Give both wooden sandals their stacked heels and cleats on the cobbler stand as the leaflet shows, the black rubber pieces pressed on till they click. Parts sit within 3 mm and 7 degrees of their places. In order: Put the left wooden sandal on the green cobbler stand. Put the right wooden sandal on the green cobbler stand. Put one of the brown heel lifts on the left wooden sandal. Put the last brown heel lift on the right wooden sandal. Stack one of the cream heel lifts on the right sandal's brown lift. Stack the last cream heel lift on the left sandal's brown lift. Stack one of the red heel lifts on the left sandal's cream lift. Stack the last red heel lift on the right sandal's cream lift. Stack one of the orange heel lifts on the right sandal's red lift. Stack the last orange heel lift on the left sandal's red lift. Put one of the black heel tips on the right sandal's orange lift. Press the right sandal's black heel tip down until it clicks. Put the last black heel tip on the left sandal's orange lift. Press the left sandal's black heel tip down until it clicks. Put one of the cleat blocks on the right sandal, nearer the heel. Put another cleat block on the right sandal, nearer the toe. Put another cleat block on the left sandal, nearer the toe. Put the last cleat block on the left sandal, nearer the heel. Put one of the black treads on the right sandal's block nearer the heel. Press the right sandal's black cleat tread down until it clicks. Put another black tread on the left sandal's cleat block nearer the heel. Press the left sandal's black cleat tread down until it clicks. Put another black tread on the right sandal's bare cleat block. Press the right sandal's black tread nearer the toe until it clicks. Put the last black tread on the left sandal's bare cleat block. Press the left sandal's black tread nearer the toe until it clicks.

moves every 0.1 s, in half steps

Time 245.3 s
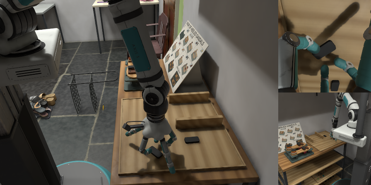C534 R508650382499600501574500567040t500472633i613464629m517522633r484523632l388464630e469494396

R500500500
hold
hold
hold
hold
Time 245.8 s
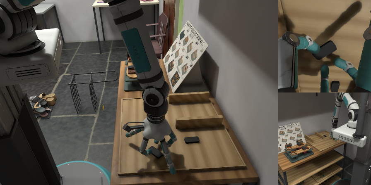C534 R508650382500600500574500567040t500472633i613464629m517522633r484523632l388464630e469495396

R498498503
hold
hold
hold
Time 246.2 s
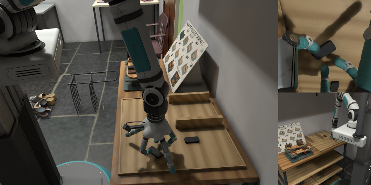C534 R508650382500600500574500567040t500472633i613464629m517522633r484523632l388464630e469495396

R498514499
R498528499t500502500m499499500r501499500
R498530499t500506500m497496500r503496500
R498522499
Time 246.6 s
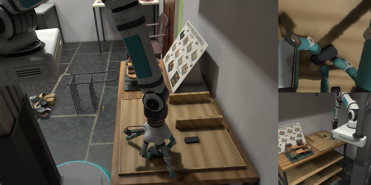C534 R508655382500600500574500567036t500474633i613464629m516521633r484522632l388464630e471498396

R497512501t500505500m497496500r503496500
Rt500504500m497496500r503496500
Rt500501500m497496500r502496500
Rm499500499r500500499
Rt500502498i498500502m499499498r501499498l501500501
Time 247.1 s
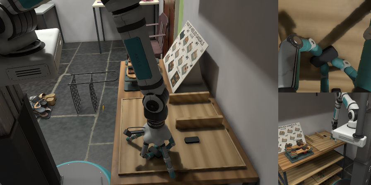C534 R508656382500600500574500567027t500478633i613464629m513517633r487518633l388464630e472500395

R498500499i494501505m499499498r501499498l504501504
R498492499t500503498i492502506m499497499r501498499l506502506
R497482501i494502505l507502506
R497474501i494502505
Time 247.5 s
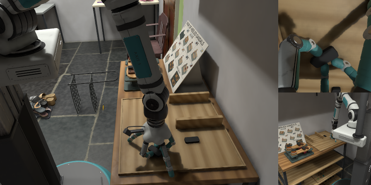C534 R508654382500600500574500567027t500479632i606466635m513517632r487518632l395466636e471498396

R500470500i494502504r501497499l504501503
R497480501i494502504
Ri495502503
Ri494502503l501501501
